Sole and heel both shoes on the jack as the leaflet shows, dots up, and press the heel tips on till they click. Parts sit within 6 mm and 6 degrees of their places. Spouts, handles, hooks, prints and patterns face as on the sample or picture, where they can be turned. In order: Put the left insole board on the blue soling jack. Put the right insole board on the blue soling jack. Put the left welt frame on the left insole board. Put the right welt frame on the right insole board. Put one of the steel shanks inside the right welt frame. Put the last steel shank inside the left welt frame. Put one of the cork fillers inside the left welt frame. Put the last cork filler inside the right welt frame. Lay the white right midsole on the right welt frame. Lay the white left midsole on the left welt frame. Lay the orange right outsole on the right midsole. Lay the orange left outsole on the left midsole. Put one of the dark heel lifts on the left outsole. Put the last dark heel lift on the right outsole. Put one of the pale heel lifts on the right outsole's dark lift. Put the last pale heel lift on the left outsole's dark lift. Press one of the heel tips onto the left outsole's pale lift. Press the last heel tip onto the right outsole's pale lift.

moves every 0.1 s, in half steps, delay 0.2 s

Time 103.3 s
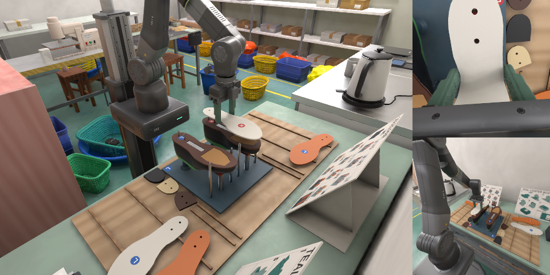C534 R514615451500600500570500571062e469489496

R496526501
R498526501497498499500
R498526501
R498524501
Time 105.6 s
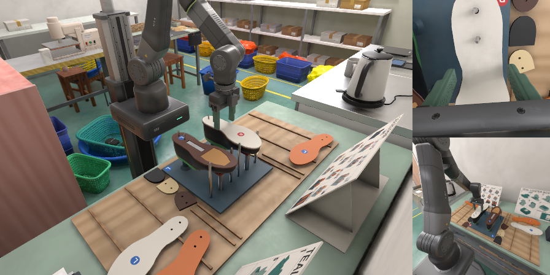C534 R512619449500600500570500571071e471491494

R448482406500544500500
R441492392500552500500
R437500389500554500500
R437506387498556501500
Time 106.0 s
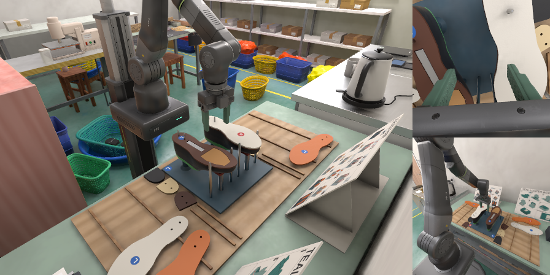C534 R503615431500600500588500547071e467491487

R437512387498556501500
R439516388500554500500
R439518388500554500500
R437524389499554503500
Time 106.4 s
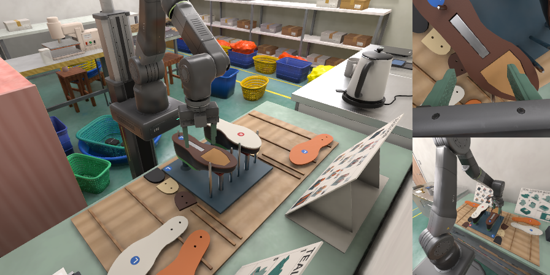C534 R489617407500600500600500508071e465497472

R438528391498554501500
R441534392498552501500
R441538394498552501500
R445550397498550501500
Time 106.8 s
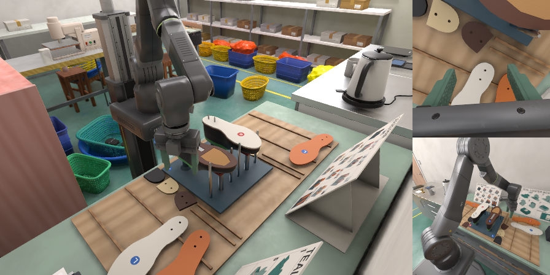C534 R476623383500600501595500469071e462507454

R448560404498546501500
R457572422498538501500
R469578443498530501500
R484564470497516499500
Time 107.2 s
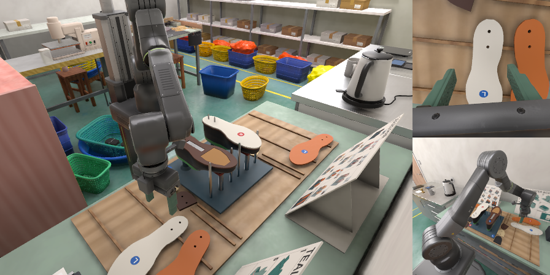C534 R465636362500600501579501439071e459522437

R494542490497506499500
R499518498
R501506502500500500500
hold
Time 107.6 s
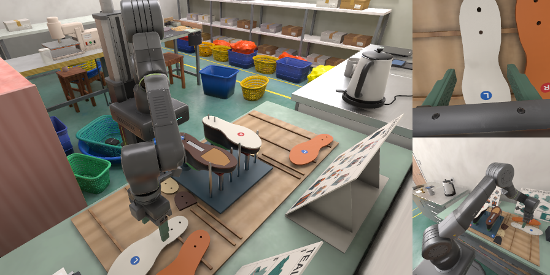C534 R463646358500600500574500433071e459530430

hold
hold
hold
R501496504
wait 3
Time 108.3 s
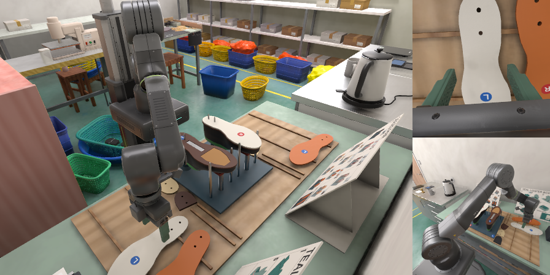C534 R463646358500600500574500433071e459530431

R500518504
R498538505
R499550503
R499546503
R499530503
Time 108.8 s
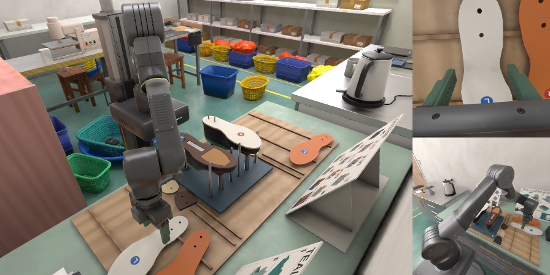C534 R463652358500600500574500433071e460533428

R499512503
hold
R501498502
hold
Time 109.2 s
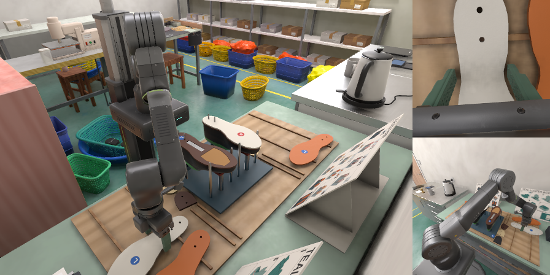C534 R463658358500600500574500433071e460536427

hold
R499498503500500500496
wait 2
R501498502498500501496
hold
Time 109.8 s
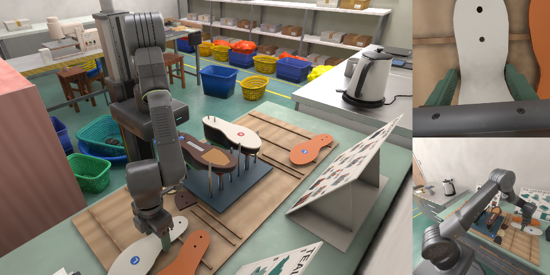C534 R463658358500600500574500433067e460536427

R501498504500500500496
hold
hold
hold
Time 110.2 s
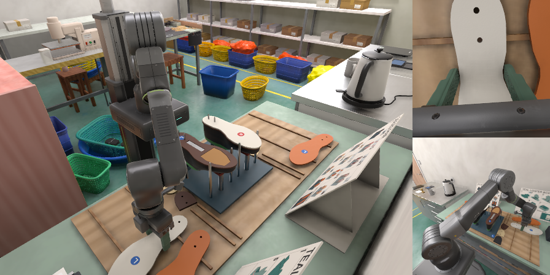C534 R463658358500600500574500433062e460536427

hold
R499482503500500500506
R500460504
R504426509500494500500
R508402520500488500500
R512386536500478500500
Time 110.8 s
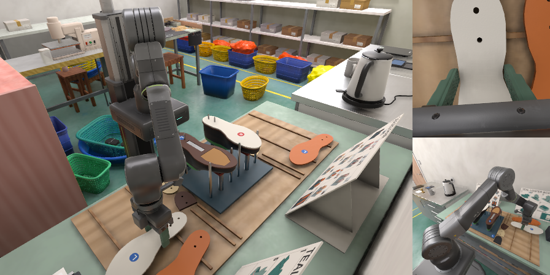C534 R463650359500600500575500434062e459531430

R517384554500466500500
R525396574500452500500
R532414588501442502500
R536436598501436502500
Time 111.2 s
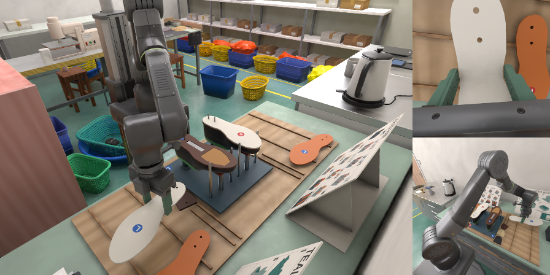C534 R467626369500600500589500454062e459513445

R536452604500432500500
R536466608500428500500
R538476608500428500500
R538486608502428499500
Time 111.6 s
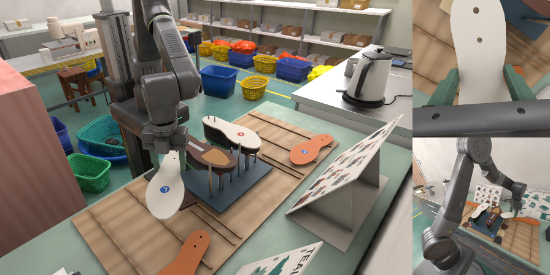C534 R474616391500600499600500503062e459500463

R538494608502430499500
R536498602500434500500
R531502591500440500500
R522502567500454500500
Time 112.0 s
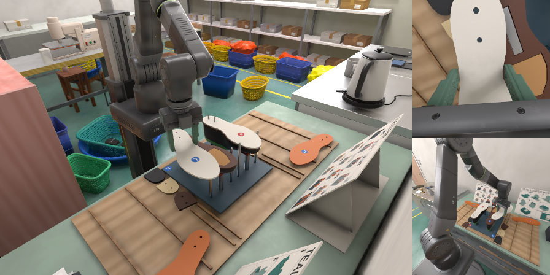C534 R483614413500600500585500552062e460492478

R512502542502472499500
R506500521502488499500
R501500508500496500500
hold
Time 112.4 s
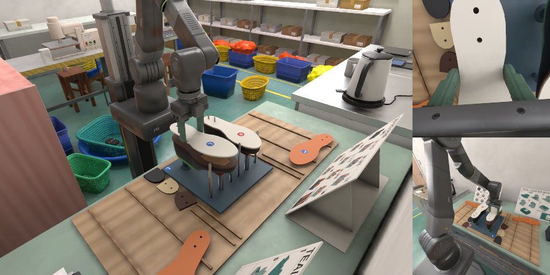C534 R486615423500600500570500571062e460490483

hold
hold
hold
R499500498
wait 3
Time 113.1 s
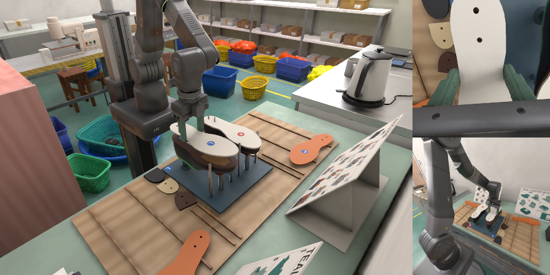C534 R486615423500600500570500571062e460491483

R499510503500504500500
R499522503500506500500
R499526503
R499526503499502498500
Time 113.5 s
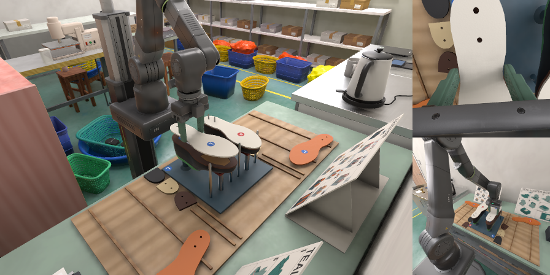C534 R486617423500600500571500570062e462491482

R499526503
R498526501
R500518500
R500510500
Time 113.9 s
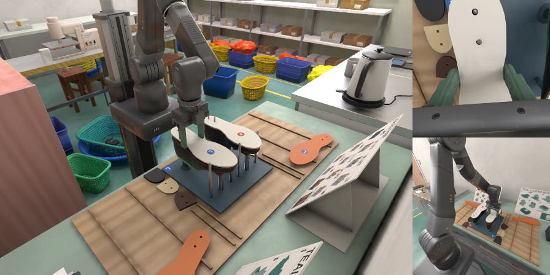C534 R486622423500600500572500569062e464493478

hold
hold
R500502500500498500510
R500502500500498500509
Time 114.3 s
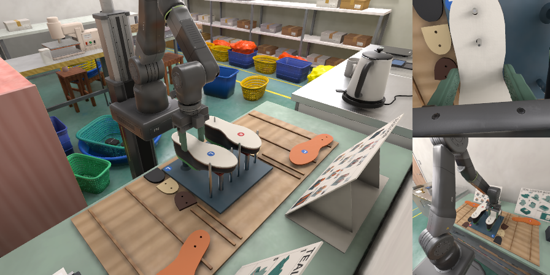C534 R486624423500600500573500569062e465494478

hold
hold
R499498503500500500500
hold
hold
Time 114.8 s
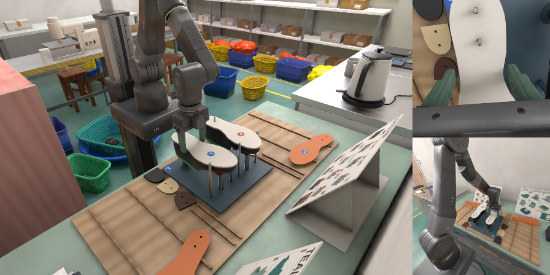C534 R486625423500600500572500569071e465494477

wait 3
R500484500
R499468498500502500500
R497448488500506500500
R497438475500512500500
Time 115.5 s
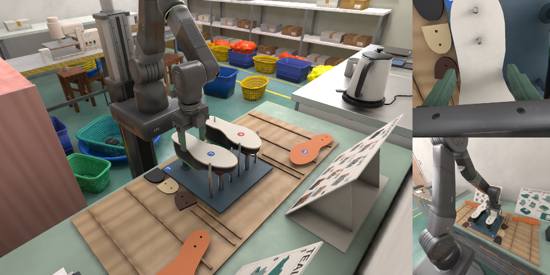C534 R486622423500600500573500569071e463493479

R497446454500522500500
R497464432500530500500
R499490408500540500500
R497512394500548500500
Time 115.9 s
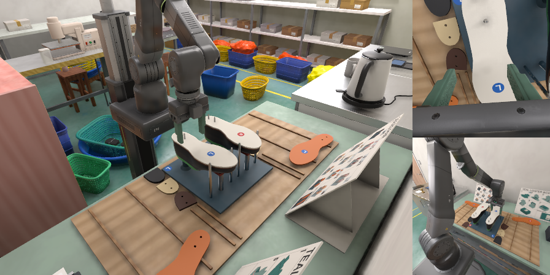C534 R486611413500600500582500557071e460492479

R497532387500550500500
R497544387498550501500
R496552390498548501500
R495556394498548501500
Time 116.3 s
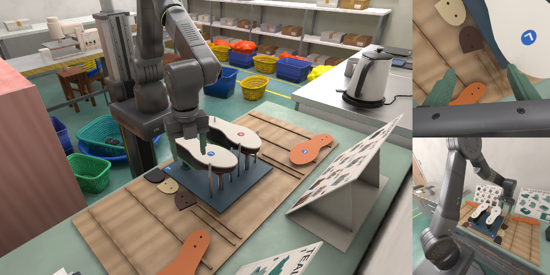C534 R485617389500600500597500524071e465502461

R496558396498548501500
R499562397498546501500
R499564399499544498500
R498566402499544498500
